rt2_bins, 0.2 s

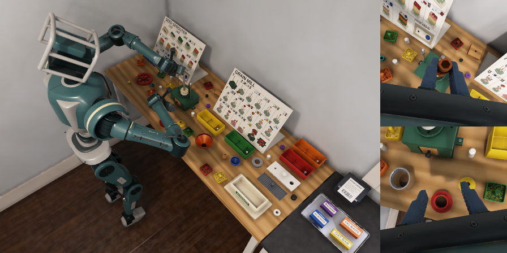R 426 -106 145, 52 22 -83, 39 -92 0, 58. L 574 -31 292, 65 30 -70, 41 -91 -1, 21. Base. Camera -150 -1021 1371, 38 47 -79, 78 -63 0

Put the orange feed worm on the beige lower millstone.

0 128 128 128 128 128 128 120 144 135 126 128 128 128 254 128 128 128
